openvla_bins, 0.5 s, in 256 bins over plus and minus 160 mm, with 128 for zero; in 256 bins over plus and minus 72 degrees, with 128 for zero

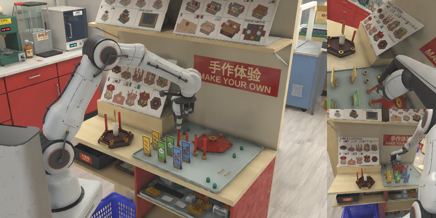R 67 74 1604, -1 92 39, -12 -39 91, 0, tips 22 52 176, 24 79 178, 9 62 97, -14 57 87, -30 57 78. Base. Camera 831, 0 -92 -39

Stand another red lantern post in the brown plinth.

128 118 123 128 128 128 0 128 129 128 128 128 128 128 128 124 128 129 124 127 129 124 128 128 128
